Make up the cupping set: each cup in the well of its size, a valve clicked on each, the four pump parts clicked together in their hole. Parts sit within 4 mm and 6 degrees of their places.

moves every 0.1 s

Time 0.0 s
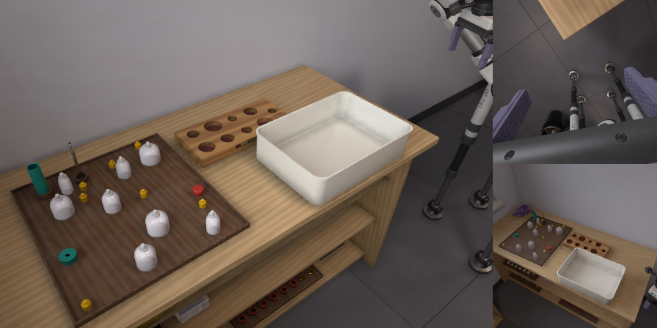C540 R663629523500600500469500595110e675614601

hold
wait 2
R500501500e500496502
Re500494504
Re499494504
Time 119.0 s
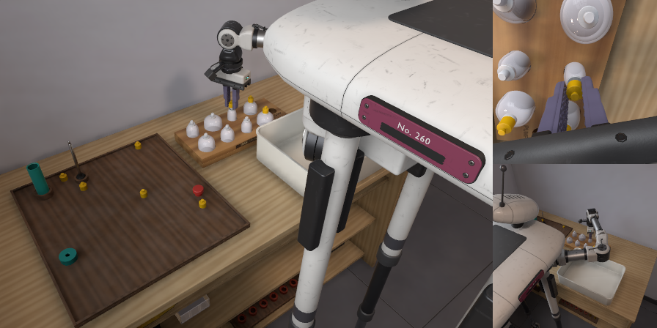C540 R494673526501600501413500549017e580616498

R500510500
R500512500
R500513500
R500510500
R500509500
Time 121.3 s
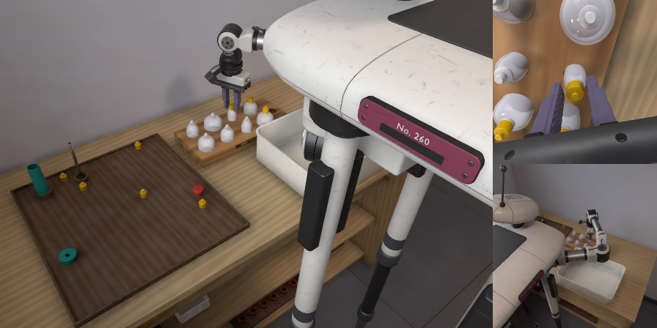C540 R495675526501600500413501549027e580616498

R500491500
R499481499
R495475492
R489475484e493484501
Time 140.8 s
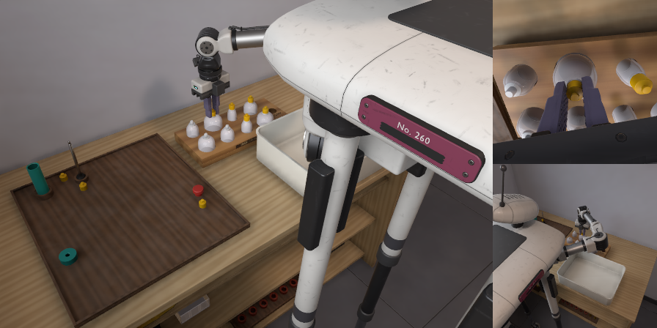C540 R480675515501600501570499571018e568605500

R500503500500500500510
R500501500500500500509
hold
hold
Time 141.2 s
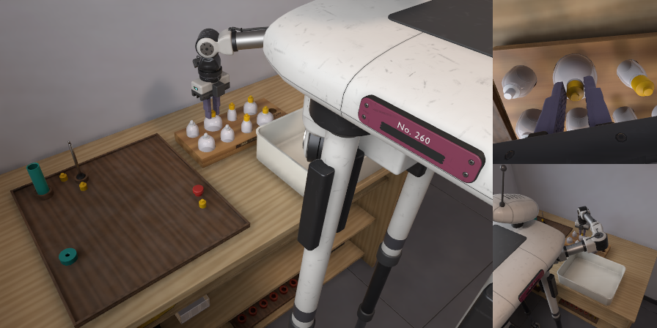C540 R480675515501600501570499571027e568605500

hold
hold
R500498500
R500490500
R500479498500499500500e501487497
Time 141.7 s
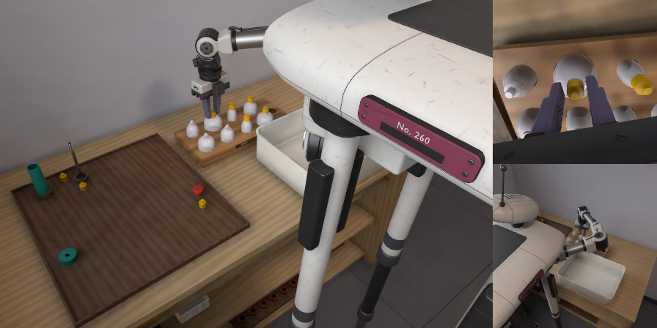C540 R480674515501600500570499571027e568605500

R500470489500498500500e500482496
R500467477499497499500e501481495
R499477462498496498500e500484496
R499489451498496498504e498488497
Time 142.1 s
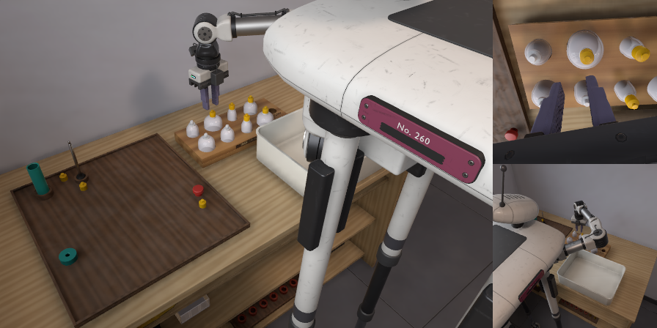C540 R480661506502600499567499574027e568597498

R499499446499496499500
R499505444498495499500
R498507445498495498500
R498509445498495498500e483496502
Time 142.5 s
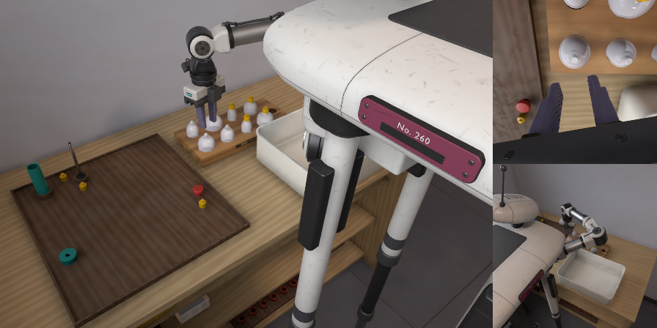C540 R479662482504600498562499579031e565595498

R499510445498496498500
R499510445498496498500
R499511446498496499500
R499513447498495499500e468500502
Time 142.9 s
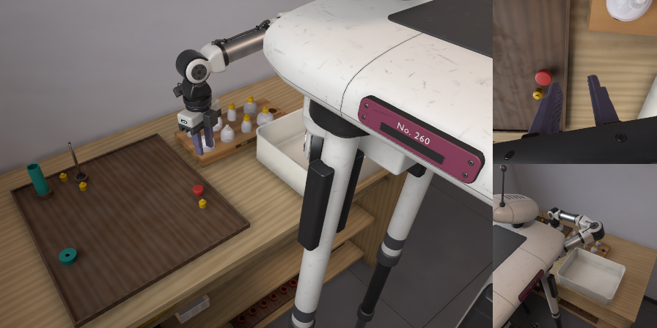C540 R478667458507600496557499582031e555594500

R499518449499495498500e461501501
R499522452499496498500e457505500
R499526462498496499500e463511500
R499528475498497499500
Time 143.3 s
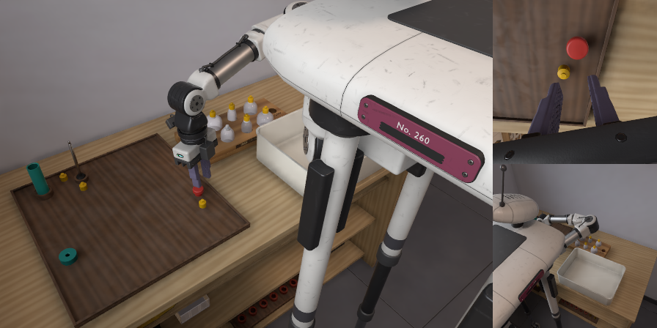C540 R478676438509599496551499586031e537596500

R499524487499498499500
R499516495
R500508499
hold
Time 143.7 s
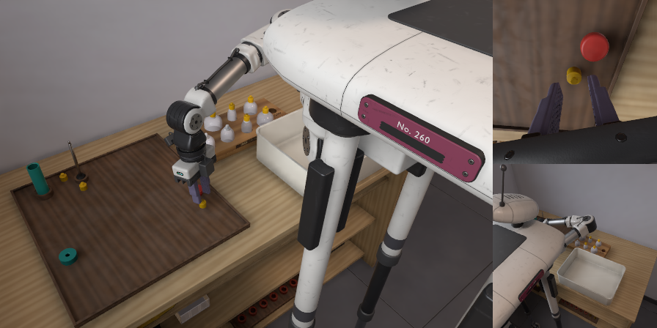C540 R478684434511599495549499587031e532601500

hold
hold
R499507500
R499515500
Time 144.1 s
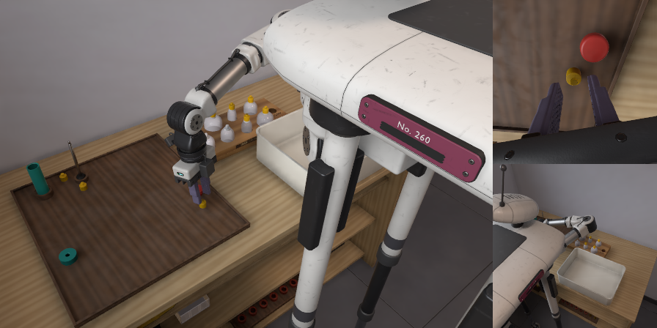C540 R478685434510599495549499587031e532601500

R500516500
R500512500
R500508500
R500505500
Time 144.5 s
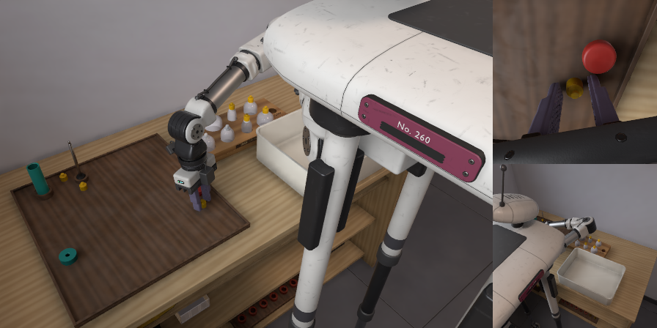C540 R478690434510599495549499587031e530605500

hold
R500501500
R500501500500500500478
hold
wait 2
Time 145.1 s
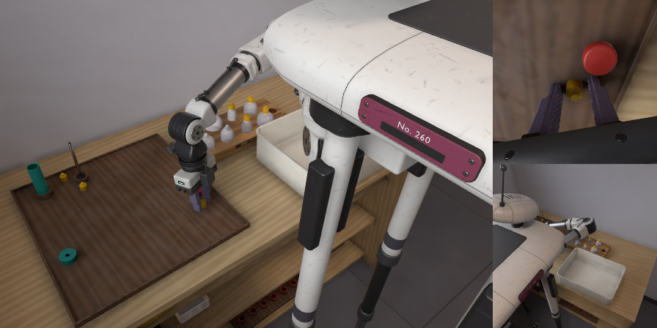C540 R478691434510599495549499587031e530605501

hold
hold
hold
hold
R500491501e503491499
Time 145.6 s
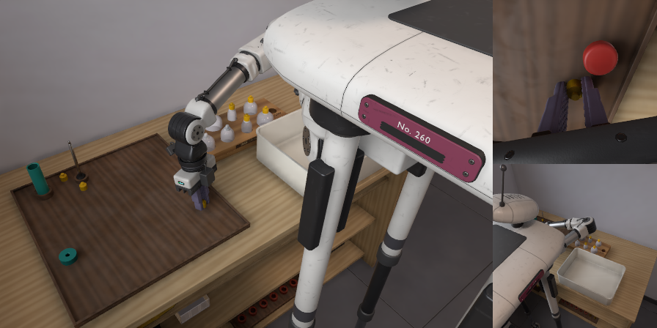C540 R478691434510599495549499587017e530605501

R501479503e509485499
R502465508e518481499
R504457516e528478499
R506458527e537481499
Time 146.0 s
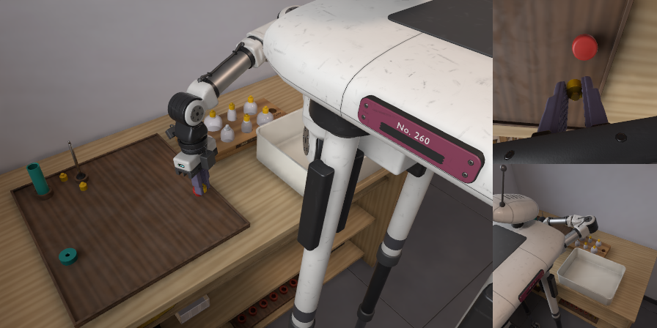C540 R479677438510599495549500587017e538597500

R508463536e543487499
R510471544e544491497
R511479549e541496496
R511486552e539502497
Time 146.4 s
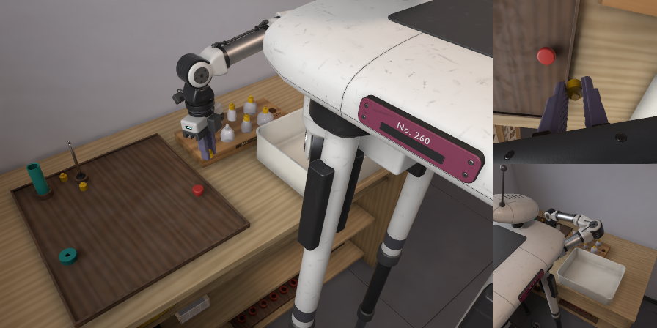C540 R483664456510599495549500587017e557593499

R511490553500499500500e534504496
R511493554e529503495
R511494553
R511497553
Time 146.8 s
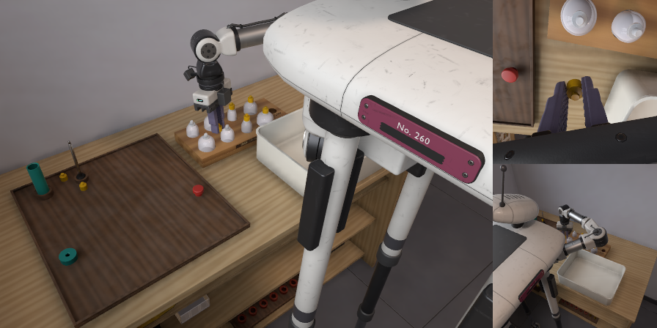C540 R487660479510599494549500587017e570595497

R511501552
R509509543e510507499
R507516532
R504518518
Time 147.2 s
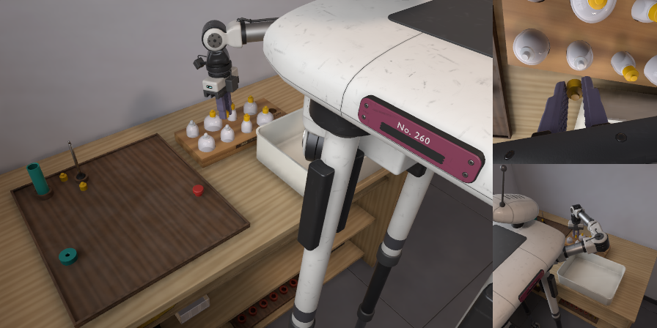C540 R492664498511599494549500587017e575599497

R501515506
R499508500
hold
hold
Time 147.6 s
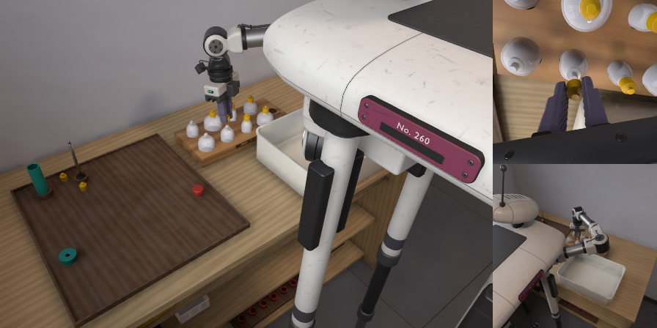C540 R492668499511599495549499587017e575601497

hold
R500504499
R500509499
R500510499
R500509500
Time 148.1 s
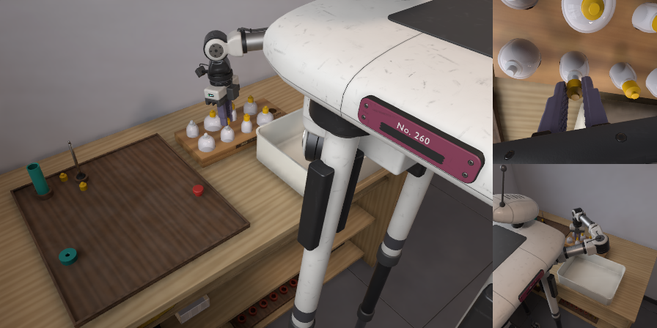C540 R492671499511599494549500587017e575603498

R500508500
R500508500
R500509500
R501510500e499500500
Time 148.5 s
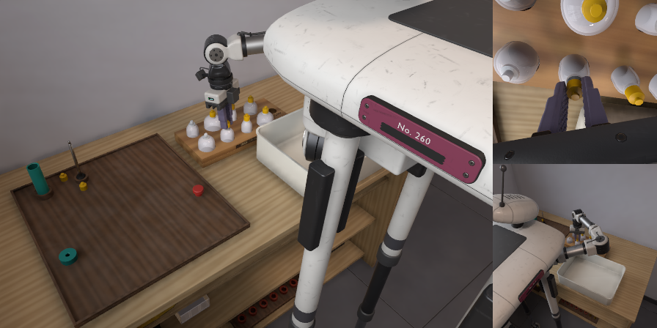C540 R492673499511599495549499587017e575605498

R501511500e500500500
R501512500e500505501
R501509500
hold
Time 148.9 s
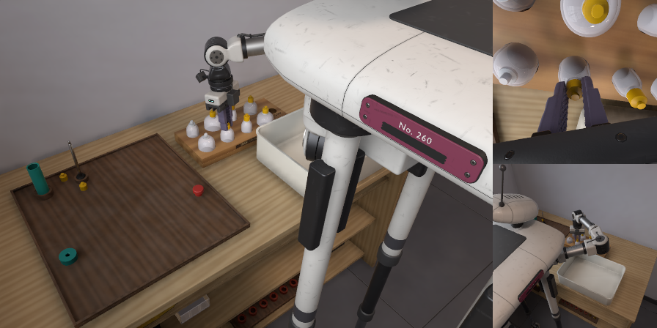C540 R492675499510599495548499587017e575604498

R501505500
R500500500
R500496500
R500493500
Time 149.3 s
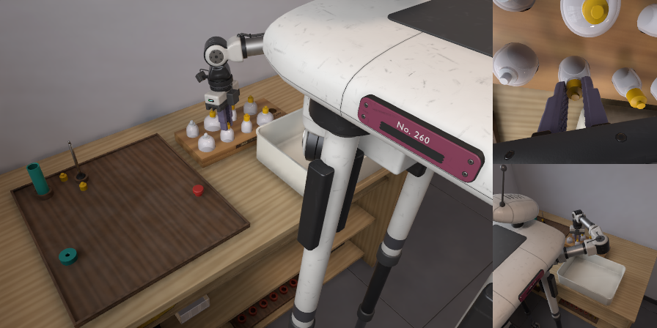C540 R492674499511599495549500587017e575604498

hold
R500498500
hold
hold
R500503500
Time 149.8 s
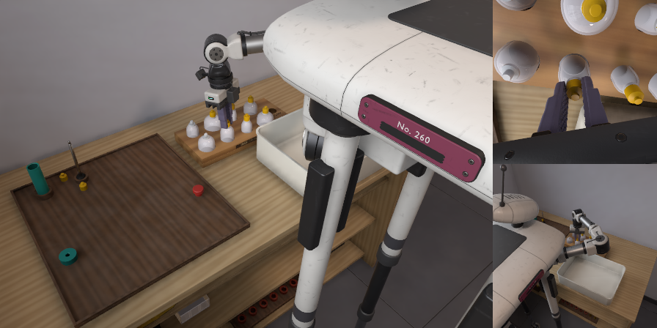C540 R492673499511599495549500587017e575604498

R500506500
R500506500
R500503500500500500510
hold
